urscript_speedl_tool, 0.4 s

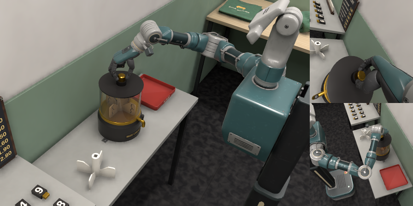R -57 764 1078, 1 100 0, -99 1 -15, 25, tips 16 29 123, 23 68 125, 6 69 124, -10 40 64, -21 39 58. Base. Camera 1054, 6 64 77, 99 -10 0

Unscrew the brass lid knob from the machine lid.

speedl(in_tool([0.000, 0.002, 0.000, 0.00, 0.00, 0.00]), a=5)
rq_move(160)
set_thumb([-0.001, -0.005, 0.001])
set_index([0.002, 0.001, 0.002])
set_middle([0.000, -0.002, 0.002])
set_ring([0.000, 0.000, 0.000])
set_little([0.000, 0.000, 0.000])
set_base([0.000, 0.000, 0.000])
